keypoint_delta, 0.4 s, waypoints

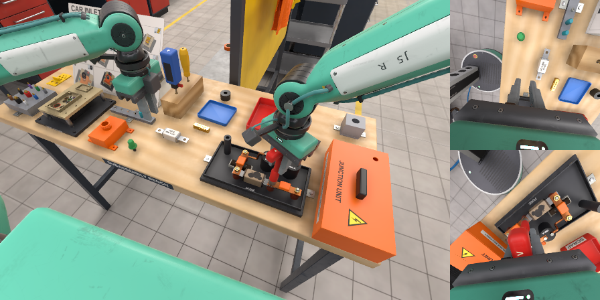R 127 426 307, 1 100 -1, -61 1 79, 21. L -195 377 441, 0 100 0, 38 0 92, 18. Base. Camera 546, 0 77 64, 100 0 0

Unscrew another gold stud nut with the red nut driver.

R499500501492500534503499466 L500500500 B500500500
